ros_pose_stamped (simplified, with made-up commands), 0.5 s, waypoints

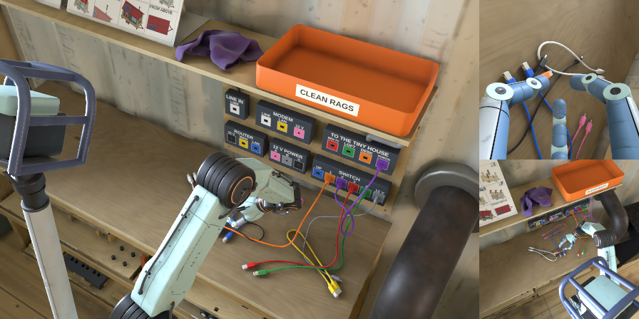R 468 87 104, -8 76 -65, 85 39 35, 30, tips 0 -23 147, 20 12 147, -20 12 146. Base. Camera -358 -457 1298, 61 37 -70, 52 -86 0
pose: {position: {x: 0.4677, y: 0.0873, z: 0.1043}, orientation: {x: -0.432, y: -0.798, z: -0.347, w: 0.237}}
gripper: {position: 0.0297}
thumb: {thumb_x: 0.0000, thumb_y: -0.0228, thumb_z: 0.1469}
index: {index_x: 0.0200, index_y: 0.0115, index_z: 0.1467}
middle: {middle_x: -0.0195, middle_y: 0.0117, middle_z: 0.1464}
base: {forward: 0.0000, left: 0.0000, turn_left: 0.000}

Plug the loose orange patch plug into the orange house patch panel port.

pose: {position: {x: 0.4698, y: 0.0881, z: 0.0624}, orientation: {x: -0.458, y: -0.759, z: -0.387, w: 0.255}}
gripper: {position: 0.0296}
thumb: {thumb_x: 0.0000, thumb_y: -0.0232, thumb_z: 0.1463}
index: {index_x: 0.0202, index_y: 0.0111, index_z: 0.1466}
middle: {middle_x: -0.0199, middle_y: 0.0111, middle_z: 0.1472}
